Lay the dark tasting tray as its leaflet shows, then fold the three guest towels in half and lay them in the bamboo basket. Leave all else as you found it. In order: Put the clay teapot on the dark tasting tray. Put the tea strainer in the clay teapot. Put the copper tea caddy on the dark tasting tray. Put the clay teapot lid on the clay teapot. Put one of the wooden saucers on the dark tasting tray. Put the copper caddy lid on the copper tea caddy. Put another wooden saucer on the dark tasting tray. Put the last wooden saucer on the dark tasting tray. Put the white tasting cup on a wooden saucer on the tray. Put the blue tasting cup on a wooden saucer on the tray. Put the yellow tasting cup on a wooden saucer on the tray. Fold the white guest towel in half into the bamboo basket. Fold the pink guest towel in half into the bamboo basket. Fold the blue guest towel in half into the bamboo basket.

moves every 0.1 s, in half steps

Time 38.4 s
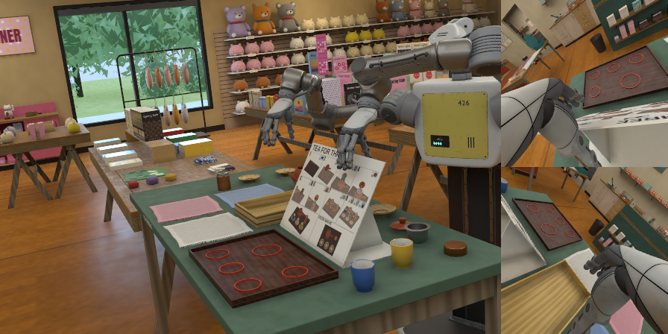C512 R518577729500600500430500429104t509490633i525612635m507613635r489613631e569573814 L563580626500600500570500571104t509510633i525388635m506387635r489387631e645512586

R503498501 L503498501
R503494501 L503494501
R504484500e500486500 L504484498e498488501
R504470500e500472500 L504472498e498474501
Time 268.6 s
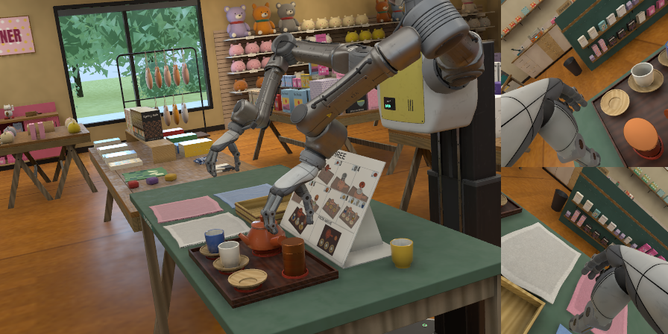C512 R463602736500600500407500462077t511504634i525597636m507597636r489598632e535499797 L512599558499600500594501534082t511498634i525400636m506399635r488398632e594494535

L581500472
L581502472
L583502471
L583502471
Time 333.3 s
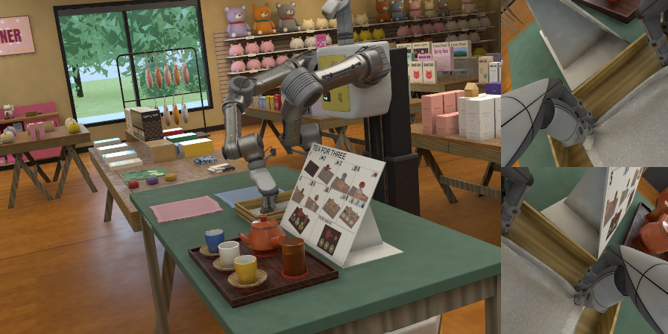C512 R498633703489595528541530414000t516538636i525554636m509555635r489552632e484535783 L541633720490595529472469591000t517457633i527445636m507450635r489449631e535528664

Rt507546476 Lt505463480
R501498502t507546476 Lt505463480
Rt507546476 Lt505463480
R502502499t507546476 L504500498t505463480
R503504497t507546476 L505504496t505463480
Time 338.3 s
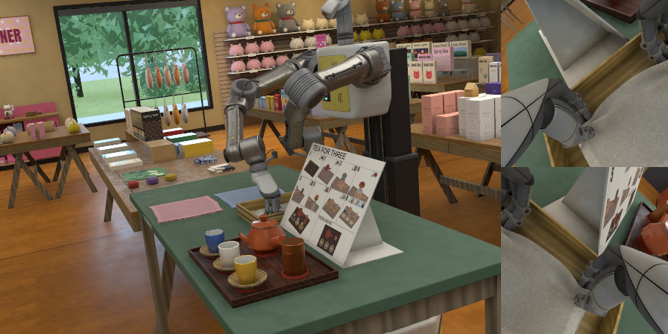C512 R499635700489595527541530414012t516537634i525564636m507567635r489560631e487538781 L542634717489595528472469591011t517461634i524433635m506434636r489438631e537529662

R503468501495500498500 L501468502494500496500
R500460504492500497500 L502460506491500495500
R496456511489500496500 L500456511489500496500
R496456517489500494500 L496456515488500497500t499503500i500501501r500495500
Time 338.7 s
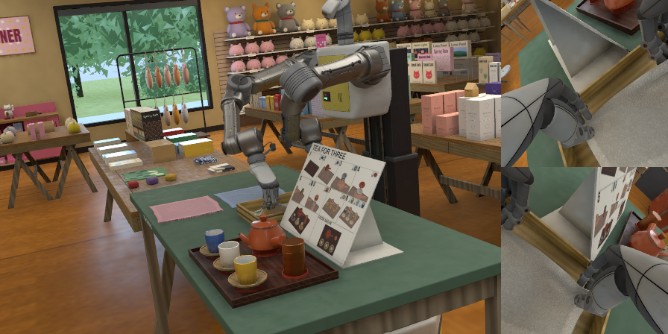C512 R499628700491597522542524412012t516537634i525565636m507567635r489560631e483532785 L543627717491597523471475592011t517461634i524433635m506434636r489438631e534524664

R495456519489500494500 L493458518488500497500t499506500i500498501m500497500r500492500
R495458519489500494500 L494460518487500495500t499506500
R497464514489500496500 L497466514489500496500
R498474510492500497500 L498476512492500497500
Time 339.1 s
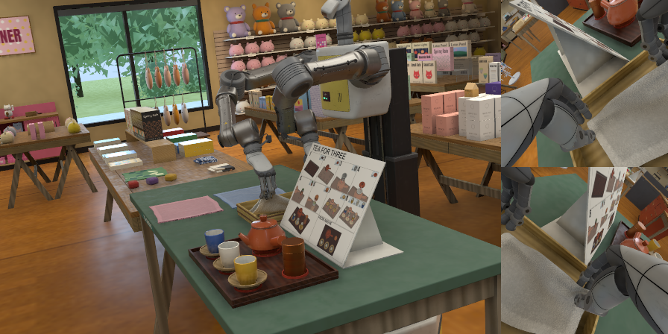C512 R498619703494599513543514411013t516537634i525565636m507567635r489560631e477528793 L541618720494599514470485594020t516467634i524431636m506431636r489431631e529520670

R499484507 L499486507
R502494504
hold
hold
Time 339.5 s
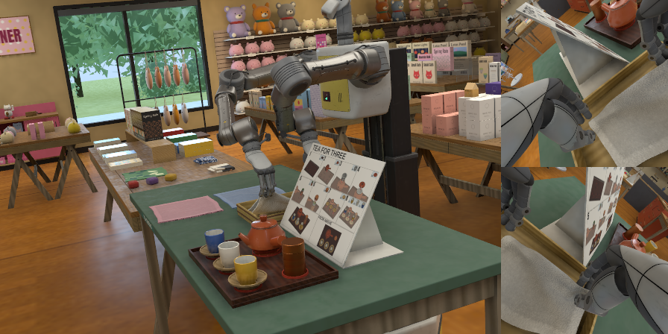C512 R498618704495599512543513410013t516537634i525565636m507567635r489560631e476527795 L541617720495599513470486594020t516467634i524431636m506431636r489430631e527519672

hold
hold
R500504500
R499512494
R498518490
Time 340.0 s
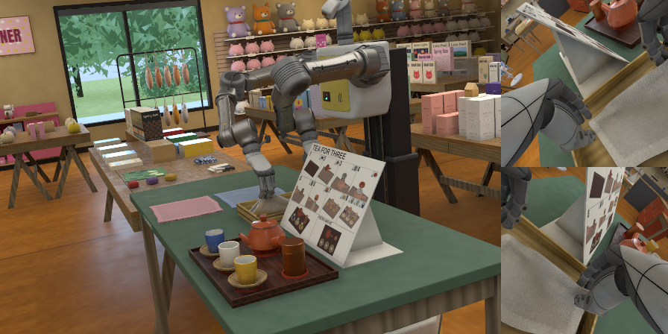C512 R498620702495599512543513411013t516537634i525565636m507567635r489560631e476529794 L541617720495599513470486595020t516467634i524431636m506431636r489430631e527519672

R497522488
R498524490
R498524490
R499526492
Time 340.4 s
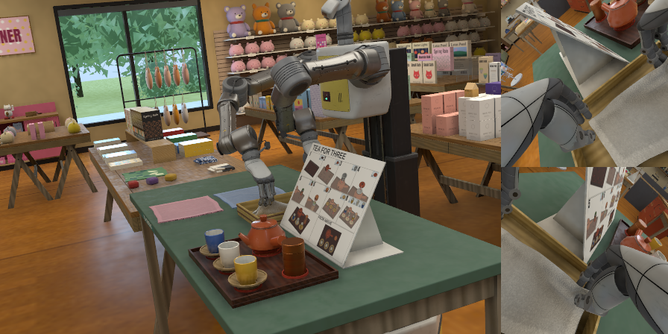C512 R497625700495599513543513411012t516537634i525565636m507567635r489560631e479534792 L541617720495599513470486595020t516467634i524431636m506431636r489430631e527519672

R497526493
R498526494
R498526496
R498526496
